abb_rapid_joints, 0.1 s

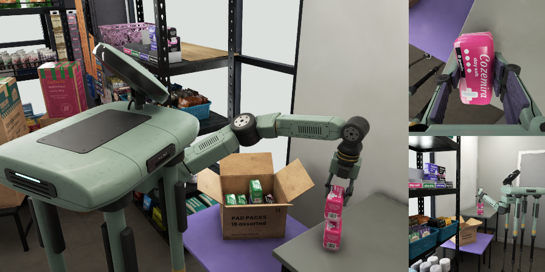R joints 42 118 97 58 65 104 -100, 422 -571 1005, 5 9 -99, 2 -100 -9, 45. Torso joints 595. Base. Camera -609 -634 1641, 81 43 -40, 47 -88 -2
MoveAbsJ [41.9,117.8,97.1,57.8,64.6,104.5,-100.5], vmax, fine, tool0;
g_MoveTo 44.6;
Set_torso [594.7];
Set_base [0.0,0.0,0.0];

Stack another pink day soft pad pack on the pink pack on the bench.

MoveAbsJ [42.0,116.6,97.9,59.6,65.2,102.2,-104.1], vmax, fine, tool0;
g_MoveTo 43.7;
Set_base [0.1,0.2,0.0];
